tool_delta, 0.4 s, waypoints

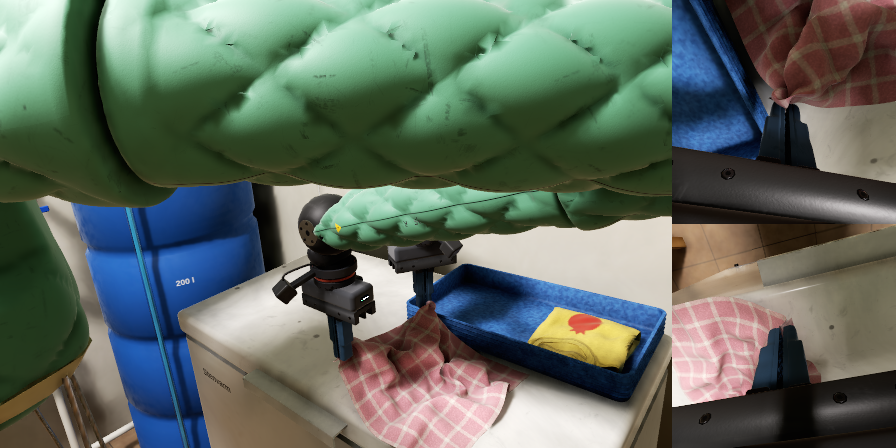R -29 411 626, 0 100 0, -72 0 70, 2. L 122 409 758, 0 100 0, -98 0 -20, 2. Base. Camera 504, -3 31 95, 100 10 0

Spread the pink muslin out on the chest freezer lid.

R497528446500500500501 L468510447500500483501 B500500500
